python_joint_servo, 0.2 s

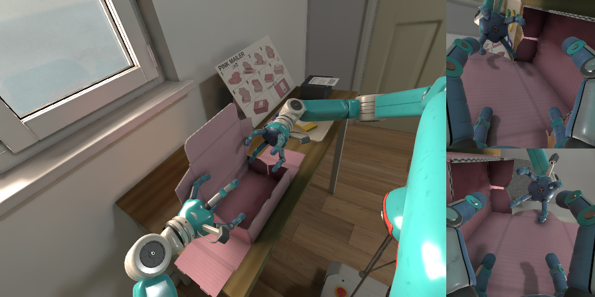R joints 45 45 -34 104 124 -46 -20, 463 -52 852, 0 99 -12, 65 9 75, 97, tips 0 -55 123, 56 0 123, 0 56 123, -56 0 123. L joints 41 43 -16 103 112 -69 6, 473 123 859, 0 -96 -29, -84 16 -52, 112, tips 0 63 123, 62 0 123, 0 -62 123, -63 0 124. Torso joints 260. Base. Camera 205 341 1273, 57 -55 -61, -78 -59 -20
right.servo_j([0.792, 0.786, -0.594, 1.821, 2.157, -0.807, -0.347])
right.gripper.move(0.097)
right.move_thumb(0.000, -0.055, 0.123)
right.move_index(0.056, 0.000, 0.123)
right.move_middle(0.000, 0.056, 0.123)
right.move_ring(-0.056, 0.000, 0.123)
left.servo_j([0.720, 0.758, -0.281, 1.796, 1.959, -1.196, 0.110])
left.gripper.move(0.112)
left.move_thumb(0.000, 0.063, 0.123)
left.move_index(0.062, 0.000, 0.123)
left.move_middle(0.000, -0.062, 0.123)
left.move_ring(-0.063, 0.000, 0.124)
torso.move(0.260)
base.move(0.000, 0.000, 0.000)

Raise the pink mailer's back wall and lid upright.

right.servo_j([0.796, 0.764, -0.617, 1.789, 2.155, -0.801, -0.320])
right.gripper.move(0.104)
right.move_thumb(0.000, -0.062, 0.122)
right.move_ring(-0.057, 0.000, 0.123)
left.servo_j([0.716, 0.750, -0.286, 1.774, 1.963, -1.204, 0.103])
left.move_middle(0.000, -0.063, 0.123)
left.move_ring(-0.083, 0.000, 0.115)
torso.move(0.259)
